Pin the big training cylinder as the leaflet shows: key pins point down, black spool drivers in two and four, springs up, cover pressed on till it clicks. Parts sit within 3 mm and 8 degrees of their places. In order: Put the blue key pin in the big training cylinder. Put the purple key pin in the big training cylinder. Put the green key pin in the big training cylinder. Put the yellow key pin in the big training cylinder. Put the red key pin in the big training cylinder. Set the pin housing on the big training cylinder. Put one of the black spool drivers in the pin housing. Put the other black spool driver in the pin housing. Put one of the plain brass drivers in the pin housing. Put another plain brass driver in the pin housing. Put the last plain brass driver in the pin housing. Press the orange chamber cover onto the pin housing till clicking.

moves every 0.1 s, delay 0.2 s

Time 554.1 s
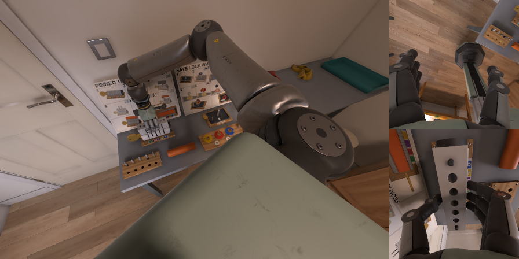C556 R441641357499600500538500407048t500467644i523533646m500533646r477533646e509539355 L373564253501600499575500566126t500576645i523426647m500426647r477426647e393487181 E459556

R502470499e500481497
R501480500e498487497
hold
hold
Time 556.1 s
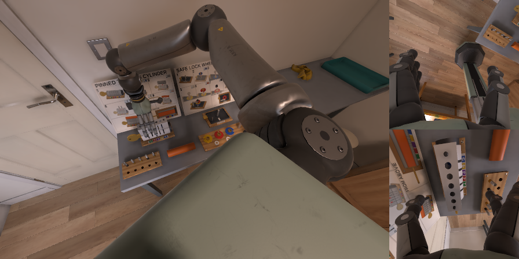C556 R438630353499600500531500405112t500436645i523602630m500565647r477599632e508533354 L373564253501600499575500566126t500576645i523426647m500426647r477426647e393487181 E459556

R490501480500510500500t500506500m500489500e485494492
R490501480500511500500t500505499m500489499e485496492
R490502480500510500500t500506499m500489499
R489501480500510501500t500507500m500490500
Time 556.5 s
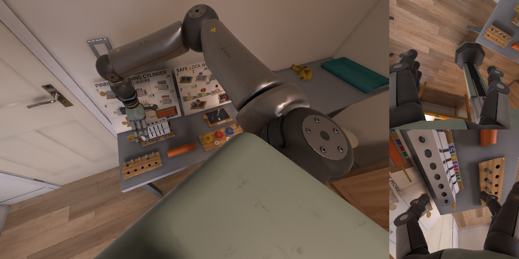C556 R434631344500600500516500401091t500443645i523602630m500552647r477599632e502532351 L373564253501600499575500566126t500576645i523426647m500426647r477426647e393487181 E459556

R489501481500510500500t500508500m500489500
R489502480500510500500t500508500m500489500
R490501481500510500500t500509500m500488500e484499490
R490501480500510500500t500509500m500489500e484496489
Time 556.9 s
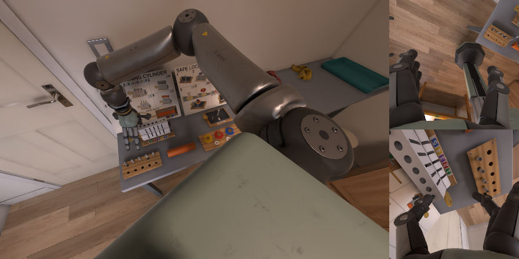C556 R428632336500600500501500400070t500451645i523602630m500539646r477599632e496534348 L373564253501600499575500566126t500576645i523426647m500426647r477426647e393487181 E459556

R490501481500510500500t500508500m500495500e484499489
R489502480500511501500t500508500m500496500e485503490
R489502481500510501500t500509500
R489501481500510500500t500511500
